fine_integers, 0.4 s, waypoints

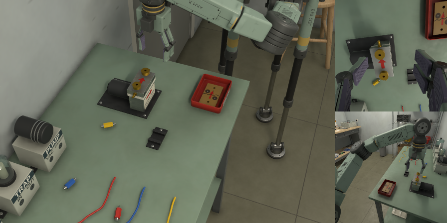R 478 -438 194, 0 -1 -100, 49 87 -1, 77. Base. Camera 1483 -398 1057, -66 0 -75, 1 100 -2
47811,-43766,19438,7965,30348,-127,7679,0,0,0

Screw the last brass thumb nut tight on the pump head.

47802,-41203,21581,7977,30378,-66,8048,0,-1,-2
